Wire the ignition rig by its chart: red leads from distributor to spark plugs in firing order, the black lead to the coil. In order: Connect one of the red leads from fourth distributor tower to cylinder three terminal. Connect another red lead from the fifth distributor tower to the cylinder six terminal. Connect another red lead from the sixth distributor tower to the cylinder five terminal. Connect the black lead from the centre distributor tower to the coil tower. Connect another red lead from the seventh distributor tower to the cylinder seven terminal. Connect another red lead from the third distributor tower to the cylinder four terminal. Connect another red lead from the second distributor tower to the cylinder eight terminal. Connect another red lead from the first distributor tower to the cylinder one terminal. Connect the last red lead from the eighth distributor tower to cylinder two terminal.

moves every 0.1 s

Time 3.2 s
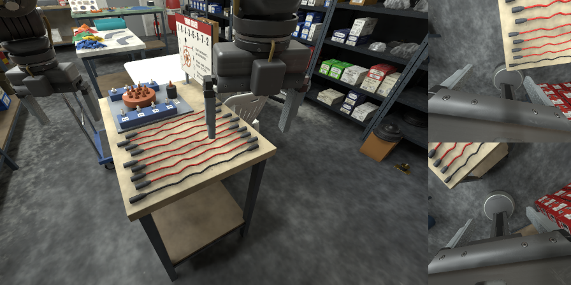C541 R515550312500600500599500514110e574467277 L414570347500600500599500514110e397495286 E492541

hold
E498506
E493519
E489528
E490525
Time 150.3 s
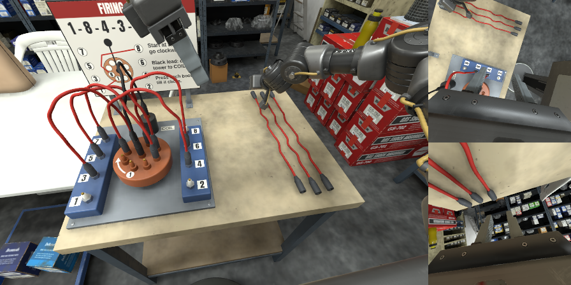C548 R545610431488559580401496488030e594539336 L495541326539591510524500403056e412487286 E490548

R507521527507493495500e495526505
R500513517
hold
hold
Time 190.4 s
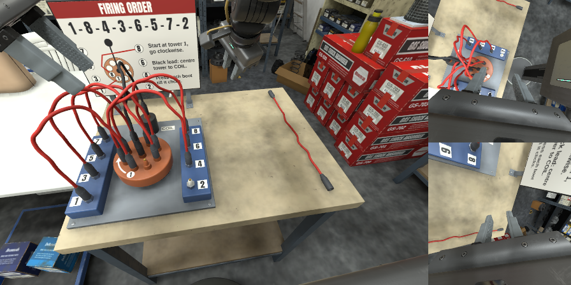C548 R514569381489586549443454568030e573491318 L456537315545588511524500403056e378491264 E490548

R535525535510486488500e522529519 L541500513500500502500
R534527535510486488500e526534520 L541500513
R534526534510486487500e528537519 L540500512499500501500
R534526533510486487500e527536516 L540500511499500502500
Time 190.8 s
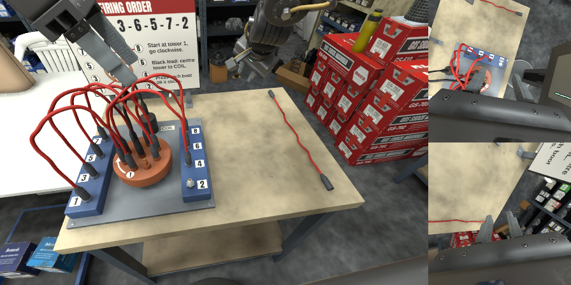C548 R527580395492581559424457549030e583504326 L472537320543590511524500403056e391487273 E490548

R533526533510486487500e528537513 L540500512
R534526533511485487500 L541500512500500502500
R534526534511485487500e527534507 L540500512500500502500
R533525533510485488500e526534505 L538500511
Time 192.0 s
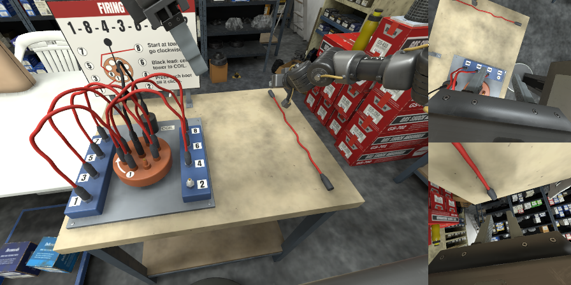C548 R565611434488558581401497487030e607545331 L494537327539591510524500403056e413483282 E490548

R503514516503496498500
hold
R498499501501499500500
hold
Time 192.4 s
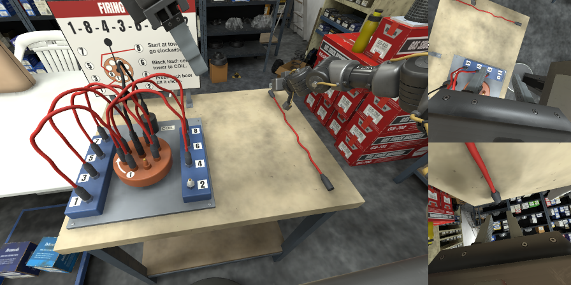C548 R567615439486556582401500483030e606549332 L494537327539591510524500403056e414483282 E490548

hold
R497513505500501500500
R496526510500502500500
R496530508
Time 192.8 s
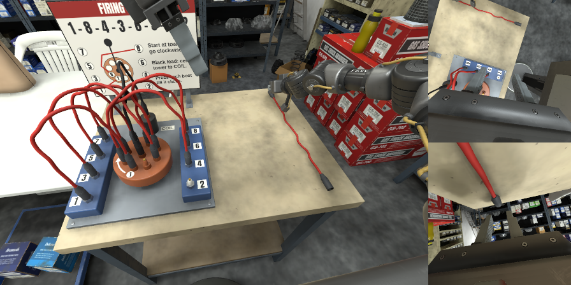C548 R566619441487556582401500484030e602553334 L494537327539591510524500403056e414483282 E490548

R499523504
R500514500
R501508499
hold
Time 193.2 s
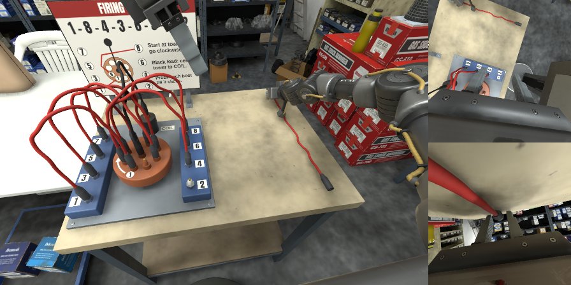C548 R565626441487556582401500485030e600557335 L494537327539591510524500403056e413483282 E490548

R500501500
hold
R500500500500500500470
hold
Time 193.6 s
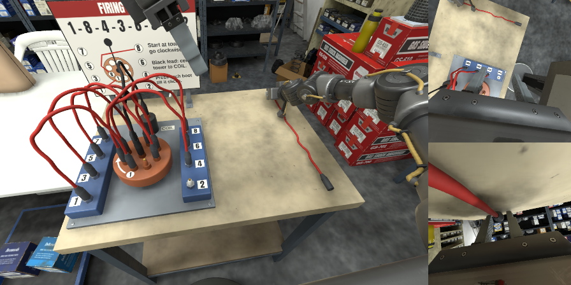C548 R566627441487556582401500485028e600558335 L494537327539591510524500403056e414483282 E490548

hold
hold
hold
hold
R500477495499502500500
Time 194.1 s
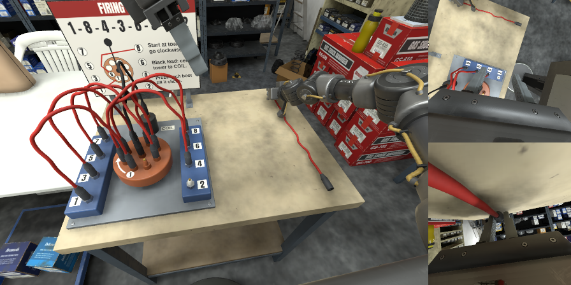C548 R566626441488556582401500485018e600558335 L494537327539591510524500403056e414483282 E490548

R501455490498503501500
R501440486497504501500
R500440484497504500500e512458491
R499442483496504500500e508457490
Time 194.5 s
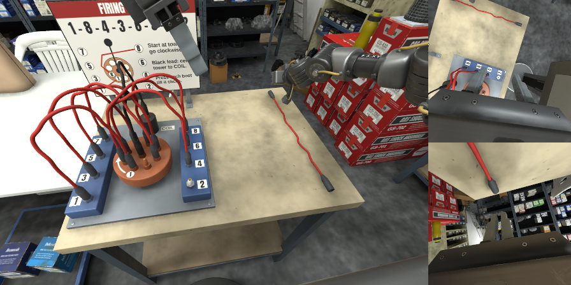C548 R566604436491558581400499490001e606544332 L494537327539591510524500403056e414483282 E490548

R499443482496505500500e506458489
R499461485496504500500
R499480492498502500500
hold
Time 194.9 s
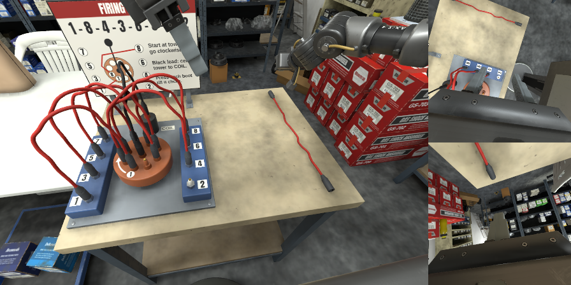C548 R566591431494561579400498494000e607533329 L494537327539591510524500403056e414483283 E490548

hold
R500512504501499500530
R500522506502497500500
R501530507502496499500
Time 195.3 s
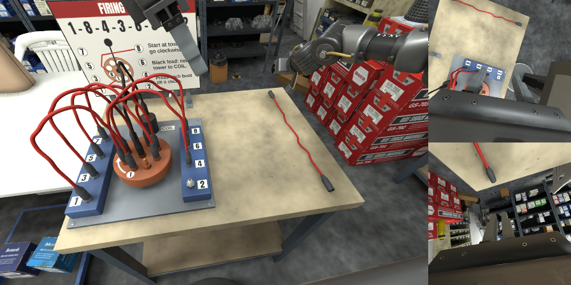C548 R566597433493560580400498492017e607536330 L494537327539591510524500403056e414483282 E490548

R501530508503496500500
R501530508503496500500
R501529508503496500500
R501528508503496499500
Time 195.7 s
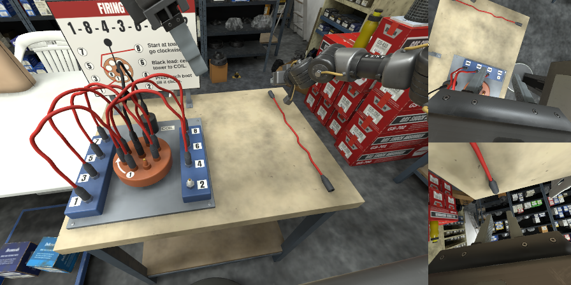C548 R566609436489557581401499487030e607544331 L494537327539591510524500403056e413483282 E490548

R500528507502496499500
R500518505
R500507502501499500500
hold
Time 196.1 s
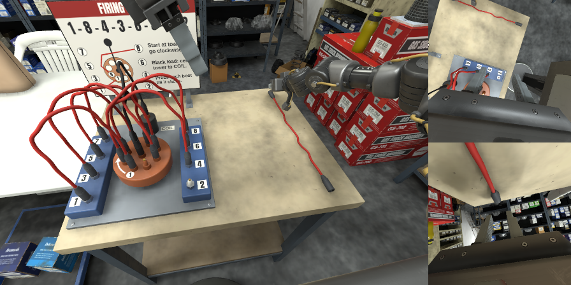C548 R566615438487556582401500484030e606550332 L494537327539591510524500403056e414483282 E490548

hold
hold
R498517505500502501500
R497532510500504501500
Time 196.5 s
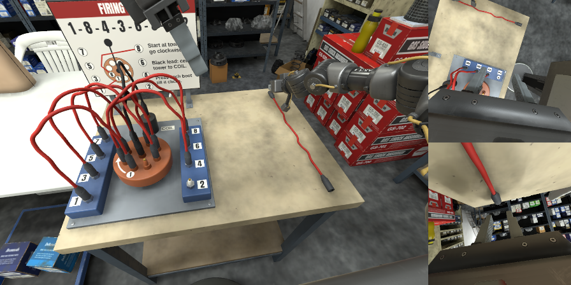C548 R566619439487556582401500485030e605551333 L494537327539591510524500403056e413483282 E490548

R497535508
R499521504e490511504
R501510500
hold
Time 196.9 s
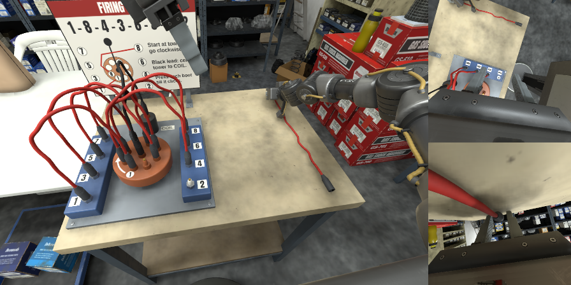C548 R565626441489556582401499487030e600557335 L494537327539591510524500403056e414483282 E490548

hold
R500500500500500500470
hold
hold
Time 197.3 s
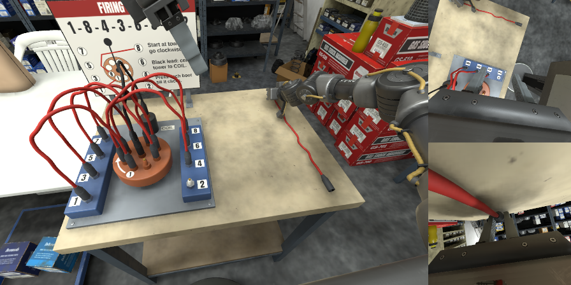C548 R565626441489556582401499487018e600557335 L494537327539591510524500403056e414483282 E490548

hold
hold
hold
R500478495499501500500
R500455490498503500500
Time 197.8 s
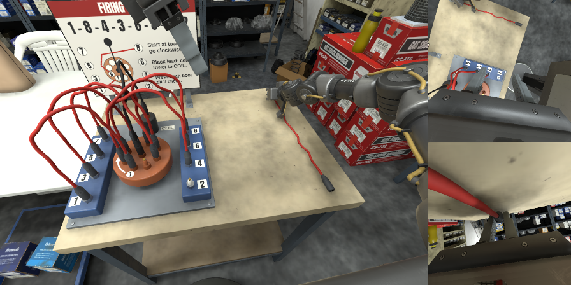C548 R565625440489556582401499488018e601556334 L494537326539591510524500403056e414483282 E490548

R500438486497504500500
R500440483497504500500
R499441483496504501500
R499444482496505501500e505460491
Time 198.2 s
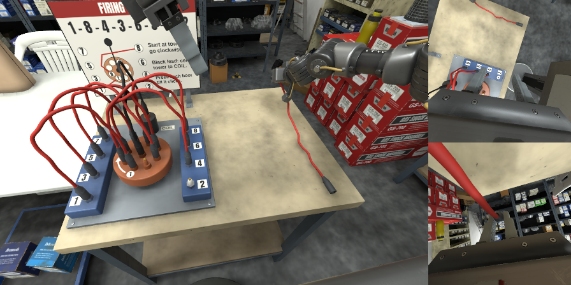C548 R566602434493559580400499493018e607541331 L494537327539591510524500403056e414483282 E490548

R497444479495505501500
R496445476495506500500
R495444474494506500500
R494445474494507500500
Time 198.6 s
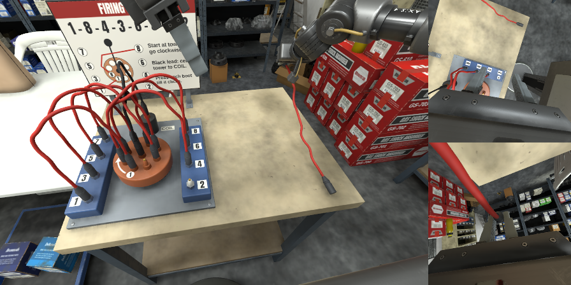C548 R565581425499564577400497500018e607526327 L494537327539591510524500403056e414483282 E490548

R494446474494507501500
R493446473494508501500e485461489
R493447471493508501500e481460489
R490447469492509501500e475456487
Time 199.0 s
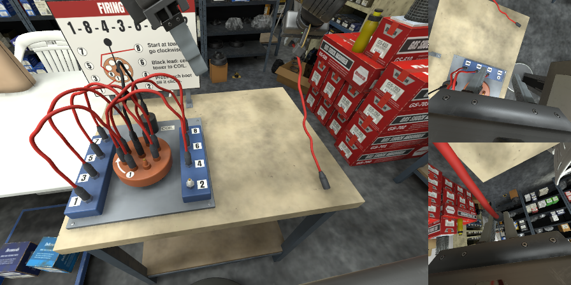C548 R562560415505570572401496510018e602511323 L494537327539591510524500403056e414483282 E490548

R487450467491510501500e467450483
R485453466490512501500e458446479
R483458463489514501500e451447476
R481464462488516502500e447454475
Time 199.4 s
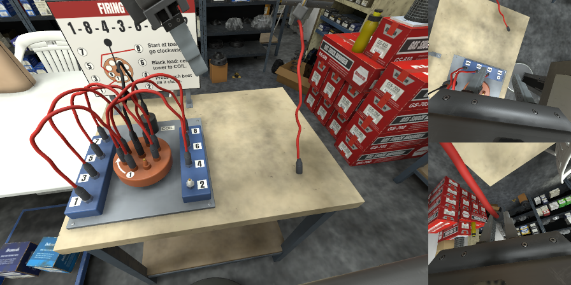C548 R557542401514578561403497526018e588492315 L494537327539591510524500403056e414483282 E490548

R482477463487516503500e451466479
R484488466487516504500e458476483
R488502469487516506500e468485488
R491512471487516507500e477491492
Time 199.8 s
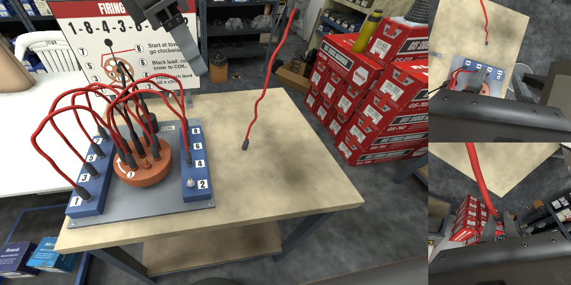C548 R551536388521588543411498546018e572481308 L494537327539591510524500403056e414483282 E490548

R493520472488516507500e487497497
R493523473488515507500e494499500
R496525475489515508500e501501502
R499524479489515510500e510505505
